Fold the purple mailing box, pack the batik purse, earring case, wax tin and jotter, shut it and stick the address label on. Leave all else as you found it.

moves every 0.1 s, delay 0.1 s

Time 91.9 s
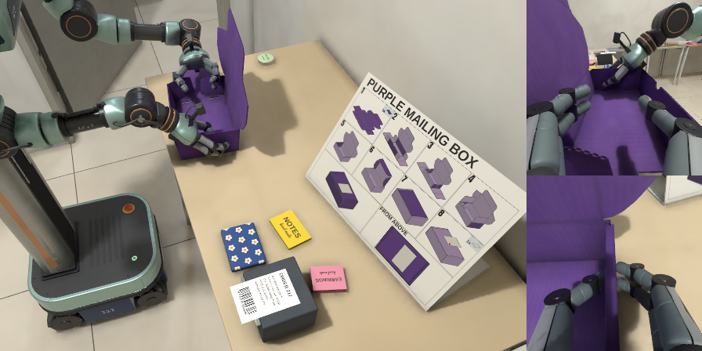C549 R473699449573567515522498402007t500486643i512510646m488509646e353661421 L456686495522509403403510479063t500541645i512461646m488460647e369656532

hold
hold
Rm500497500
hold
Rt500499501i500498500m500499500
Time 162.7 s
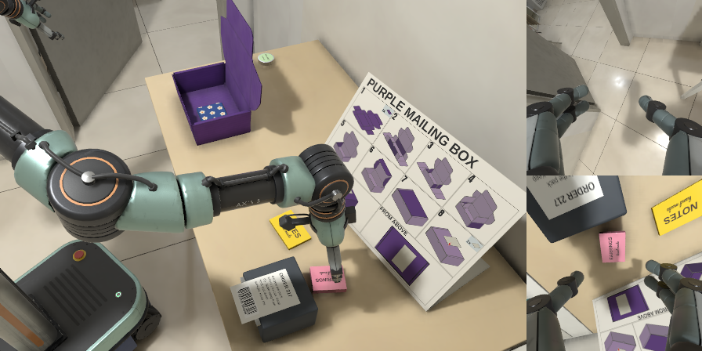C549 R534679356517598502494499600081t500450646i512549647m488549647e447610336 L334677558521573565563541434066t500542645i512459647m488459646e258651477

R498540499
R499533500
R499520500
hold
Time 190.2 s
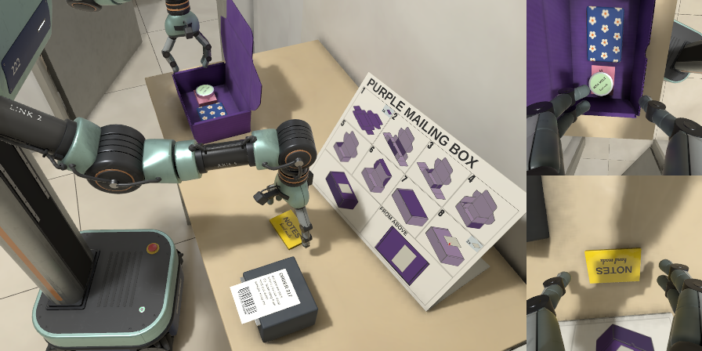C549 R515696387499600501452499588117t500433646i512566647m488566647e436638379 L449676505506599488406501465065t500542645i512460647m488459646e376641543

hold
R500506499t500505500i500496500m500496500
R500513500i500495500m500495500
R500517500t500504500i500495500
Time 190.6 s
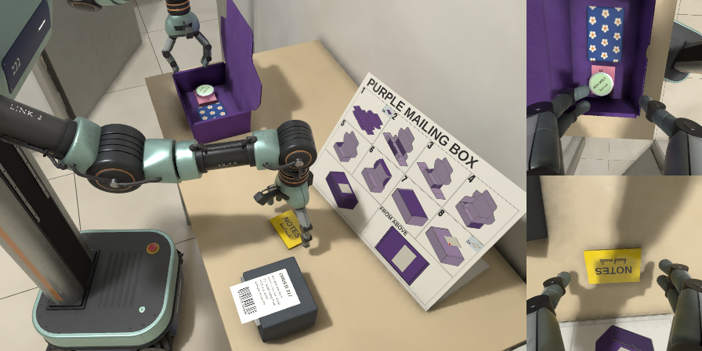C549 R515698387499600501452499588111t500435646i512564647m488564647e437638379 L449676505506599487406501465065t500542645i512460647m488459646e376641543

R500516500t500502500i500496500m500496500
R499512500t500502500m500497500
R499506500
Ri500498500
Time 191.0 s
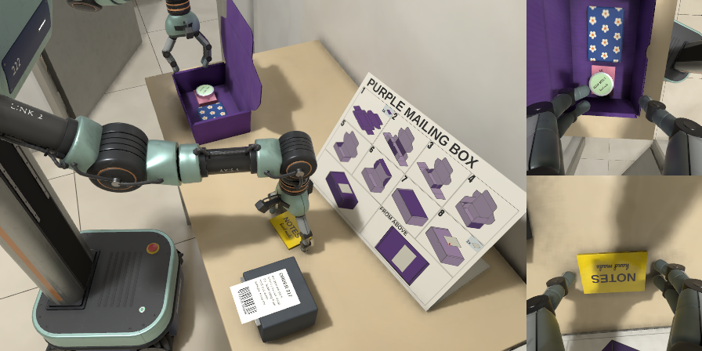C549 R516704388499600501452499588103t500439646i512559647m488559647e437637379 L449676505506599487406501465065t500542645i512460647m488459646e376641543

Rt500504501i500494501m500495501
R499501499t500507501i500494501m500494501
Ri500494501
Ri500495500m500495500
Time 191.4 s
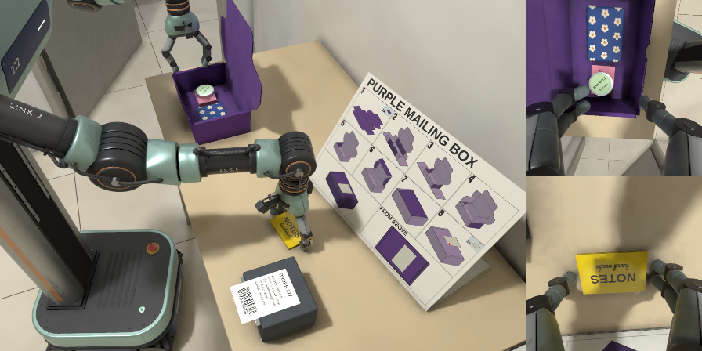C549 R516704388500600501452499588098t500441646i512556647m488556647e438637379 L449676505506599487406501465065t500542645i512460647m488459646e376641543

Rt500505500i500495500
Rt500506500i500495500m500496500
Rt500506500i500495500m500495500
Rt500506500i500495500m500495500
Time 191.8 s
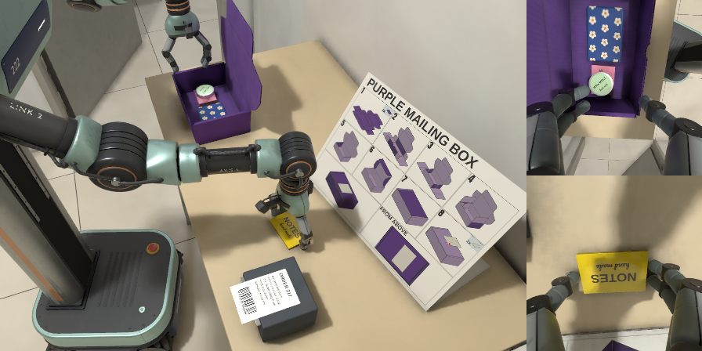C549 R516704388500600501452499588090t500445646i512552647m488553647e438637379 L449676505506599487406501465065t500542645i512460647m488459646e376641543

Rt500506500i500495500m500495500
Rt500506500i500494500m500495500
Rt500507500i500493500m500494500
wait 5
R498500499
R498498499
R498495499
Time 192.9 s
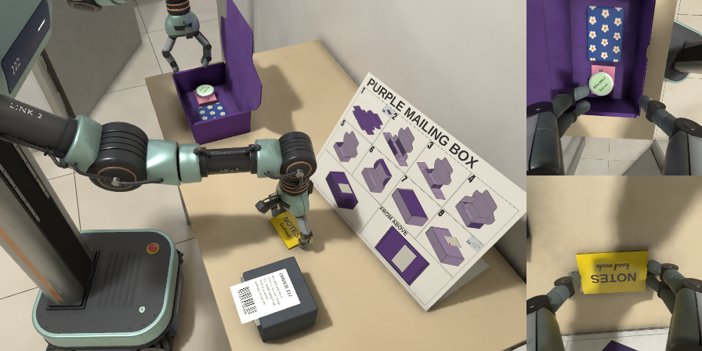C549 R516704388499600501452499588086t500447645i512550647m488550647e437637379 L449676505506599487406501465065t500542645i512460647m488459646e376641543

R499491499
R499484499
R498475499
R499464499
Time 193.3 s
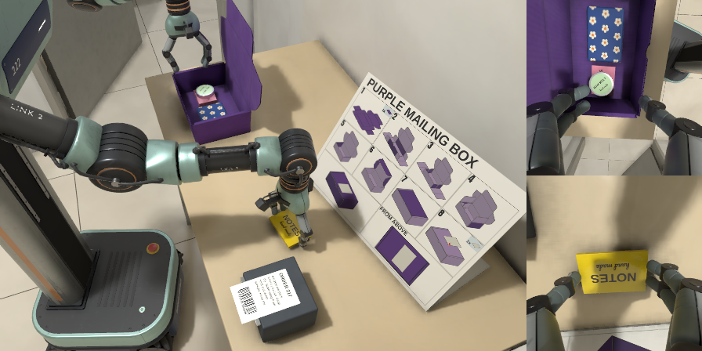C549 R516700388499600501452499588086t500447645i512550647m488550647e437638379 L449676505506599487406501465065t500542645i512460647m488459646e376641543

R499457500500501500500
R498460500500505500500
R495470501500510500500
R494476501500513501500
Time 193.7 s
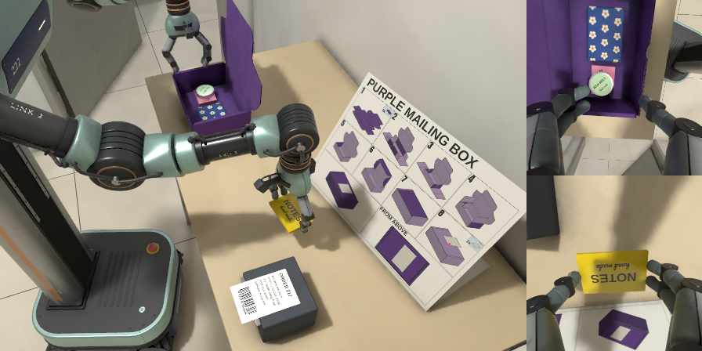C549 R515684388500600501456499590086t500447645i512550647m488550647e437637380 L449676505506599487406501465065t500542645i512460647m488459646e376641543

R494478501501514501500
R495484500500516500500
R495493500500518500500
R495498501500520500500
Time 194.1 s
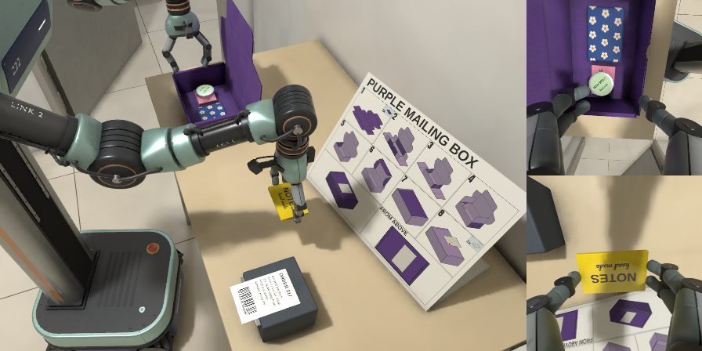C549 R514677389500600501476499597086t500447645i512550647m488550647e436637381 L449676505506599487406501465065t500542645i512460647m488459646e376641543

R496498501500521500500
R496497501500521500500
R496497501500519500500
R497498500500512500500
